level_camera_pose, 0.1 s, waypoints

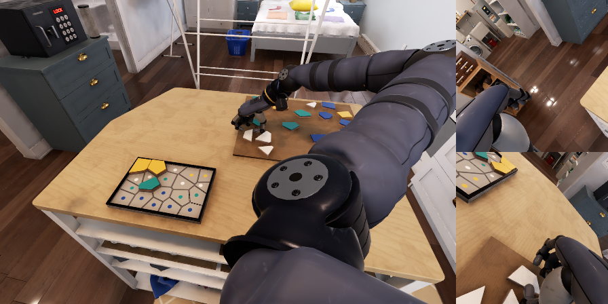R 71 464 575, 0 100 -1, -98 0 20, 19, tips 17 23 106, 17 71 108, 6 43 74, -10 40 67, -22 39 60. L -486 264 196, -1 100 0, 88 1 -48, 96, tips 15 12 123, 21 -106 124, 4 -106 125, -13 -107 122, -28 -104 102. Base. Head -61 44. Camera 496, 0 70 72, 100 0 0
R518616394500600499402500520019t500500500i500500500m500500500r500500500l500500500 L378566299499600500588501452096t500500500i500500500m500500500r500500500l500500500 B500500500 E500500

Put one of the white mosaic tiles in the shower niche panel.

R517622393500600499402500520019r500501499l501500500
